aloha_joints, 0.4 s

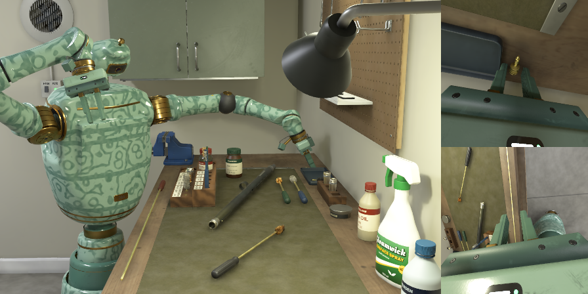R joints 142 55 -89 116 -115 125 -121, 427 -246 1222, 37 0 -93, -61 -76 -24, 24. L joints 115 77 -123 62 -109 62 16, 497 713 918, 31 30 -90, -69 73 0, 28. Torso joints 286. Base. Camera 1545 -929 1397, -68 71 -20, 72 69 -1
[2.002, 1.347, -2.155, 1.090, -1.899, 1.082, 0.271, 0.25, 2.476, 0.968, -1.561, 2.022, -2.014, 2.184, -2.111, 0.22, 0.286, 0.000, 0.000, 0.000]

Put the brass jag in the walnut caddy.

[1.999, 1.342, -2.154, 1.083, -1.893, 1.080, 0.267, 0.00, 2.476, 0.968, -1.561, 2.022, -2.014, 2.184, -2.111, 0.22, 0.286, 0.000, 0.000, 0.000]
